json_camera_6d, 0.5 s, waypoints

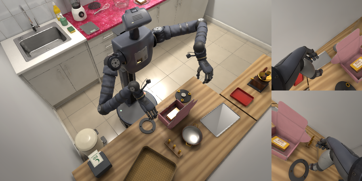R 103 141 1087, 19 60 77, 63 53 -57, 69, tips 15 5 125, 21 88 125, 4 90 125, -12 91 122, -27 94 108. L 455 -75 1126, 1 73 68, -48 -59 65, 41, tips 15 -19 124, 21 -75 125, 4 -75 126, -13 -72 122, -28 -75 110. Base. Camera 1220, -5 -57 -82
{"right": {"position": [0.103, 0.141, 1.087], "rotation": [0.751, -0.597, 0.282, 0.633, 0.528, -0.566], "gripper": 0.069, "thumb": [0.015, 0.005, 0.125], "index": [0.021, 0.088, 0.125], "middle": [0.004, 0.090, 0.125], "ring": [-0.012, 0.091, 0.122], "little": [-0.027, 0.094, 0.108]}, "left": {"position": [0.455, -0.075, 1.126], "rotation": [-0.878, 0.333, -0.343, -0.478, -0.594, 0.647], "gripper": 0.041, "thumb": [0.015, -0.019, 0.124], "index": [0.021, -0.075, 0.125], "middle": [0.004, -0.075, 0.126], "ring": [-0.013, -0.072, 0.122], "little": [-0.028, -0.075, 0.110]}, "base": [0.000, 0.000, 0.000]}

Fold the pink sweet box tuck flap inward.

{"right": {"position": [0.192, 0.085, 1.040], "rotation": [0.710, -0.669, 0.220, 0.593, 0.399, -0.700], "gripper": 0.029, "thumb": [0.015, 0.025, 0.124], "index": [0.021, 0.069, 0.125], "middle": [0.004, 0.066, 0.125], "ring": [-0.012, 0.067, 0.122], "little": [-0.027, 0.073, 0.109]}, "left": {"position": [0.466, -0.053, 1.146], "rotation": [-0.847, 0.184, -0.499, -0.476, -0.681, 0.556], "gripper": 0.030, "thumb": [0.015, -0.023, 0.124], "index": [0.021, -0.069, 0.125], "middle": [0.004, -0.069, 0.126], "ring": [-0.013, -0.070, 0.122], "little": [-0.028, -0.072, 0.110]}, "base": [0.000, 0.000, 0.000]}
